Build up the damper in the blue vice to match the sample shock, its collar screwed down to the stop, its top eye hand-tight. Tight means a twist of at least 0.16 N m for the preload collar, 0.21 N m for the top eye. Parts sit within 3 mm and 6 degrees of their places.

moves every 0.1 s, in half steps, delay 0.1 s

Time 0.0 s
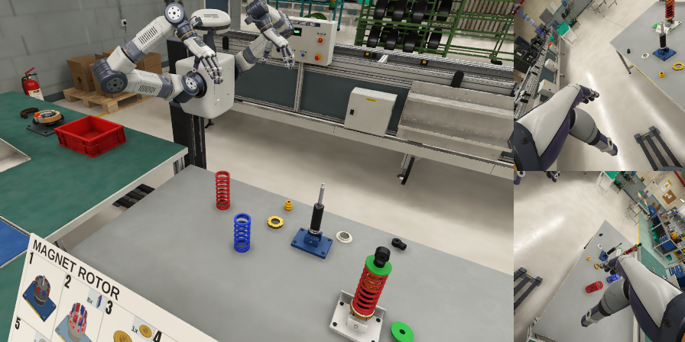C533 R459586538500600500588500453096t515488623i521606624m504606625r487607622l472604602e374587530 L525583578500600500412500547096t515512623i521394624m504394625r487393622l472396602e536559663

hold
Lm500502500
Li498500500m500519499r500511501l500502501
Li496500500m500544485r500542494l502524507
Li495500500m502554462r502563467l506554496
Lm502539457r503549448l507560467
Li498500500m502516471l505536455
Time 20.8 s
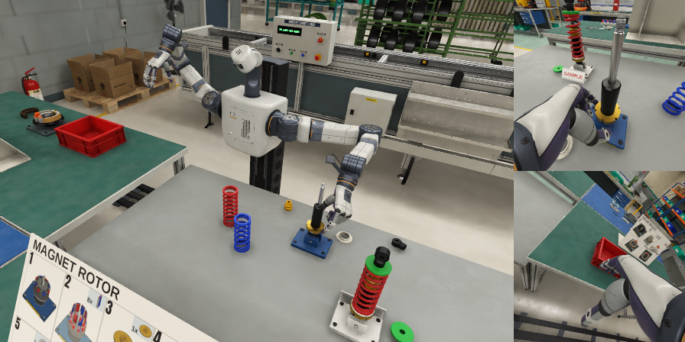C533 R396615606499600500440499420096t515488623i521606624m504606625r487607622l472604602e402617691 L560673440441580490485501599037t515487624i513412625m506457573r490460565l479461559e625644541

L557500467500494500500i501501500
L561500511498494500500t501493500
L527500563498494500500t501488501e518500570
L476500568500494500500e513500553
L442498525500494500500t500499500
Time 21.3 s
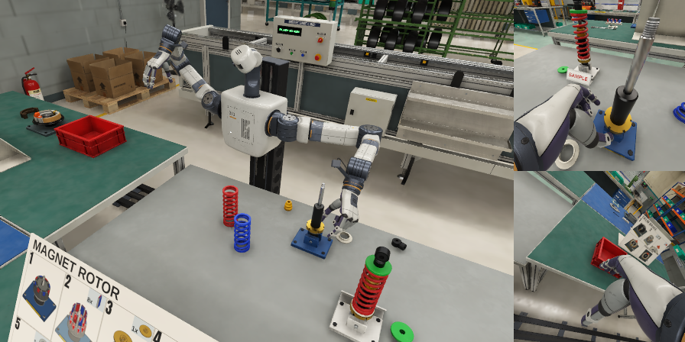C533 R396615605499600500440500420096t515488623i521606624m504606625r487607622l472604602e402617691 L566673438442580489481500598040t515491624i515415625m506457574r490460566l479461560e626644542

L446500469500494500500
L471504441502496500500i501505501
L517502447500496500500i501507501
L561498471500494500500i500502500
L561498517498492500500
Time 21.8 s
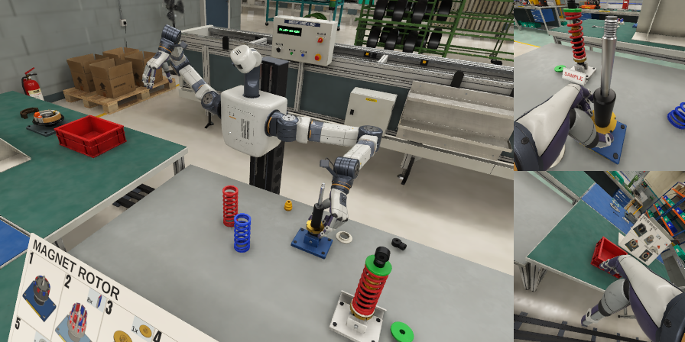C533 R395616606500600500440500420096t515488623i521606624m504606625r487607622l472604602e402617691 L558673435442580486477500597046t515497624i515416625m506457574r490460566l479461560e624643537

L522500566t500487501i500499500
L470502568500494500500e512498549
L440498521500494500500t500499500
L449498463500494500500
L475502438502496500500t500502500
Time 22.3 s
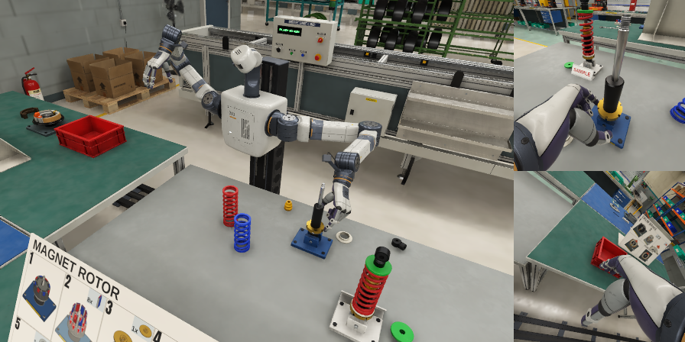C533 R396615606500600500440499420096t515488623i521606624m504606625r487607622l472604602e402617691 L561673443443580482470501596040t515489625i513411625m506457574r490460566l479461560e626642545

L520502450502496500500i502507501
L562498477500494500500i501502500
L558500521498494500500t500492500
L518500568498494500500t500486501i500499500e516496570
L466502563500494500500t501492500e510500541
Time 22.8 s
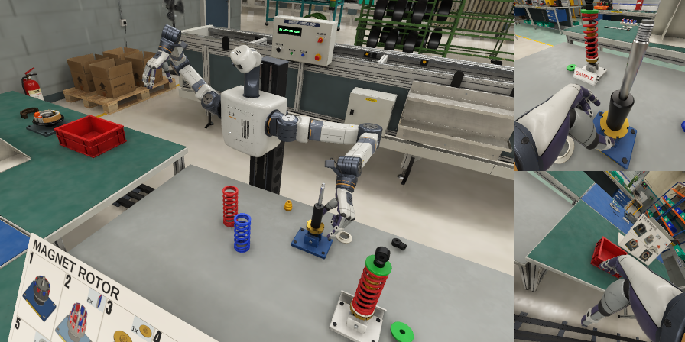C533 R396616606500600500440499420096t515488623i521606624m504606625r487607622l472604602e402617691 L565673436444580480467500594044t514496624i516417625m506457574r490460566l479461560e625642541

L439498513500494500500t500499500e496504478
L451500460502494500500
L479504436502496502500t500502500
L526502452500496500500i501507500
L566498484498494500500i500502500
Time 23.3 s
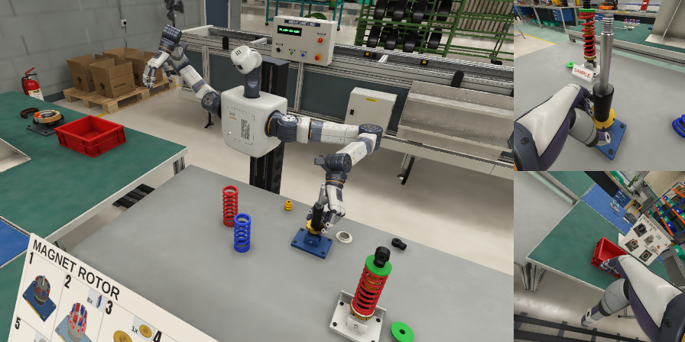C533 R396616605500600500440500420096t515488623i521606624m504606625r487607622l472604602e402617691 L557674437445580478462500592039t515490624i515414625m506457574r490460566l479461560e624642538

L558498527498492500500t499493500
L514500567500492500500t500487500i500499500e516500566
L461500559500494500500t500493500
L437498509500494500500t500499500
L453502458
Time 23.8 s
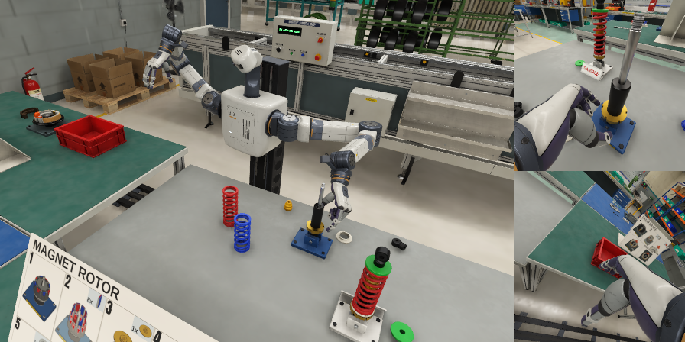C533 R396615606499600500440499420096t515488623i521606624m504606625r487607622l472604602e401617691 L563673444446580474457501590038t515489624i515416625m506457574r490460566l479461560e626642546

L485504437502496500500t500502500
L530502454i502507501
L565498488500494500500
L556498531498492500500t500493501i500501500
L508500569498492500500t501488501i500499500e515500562
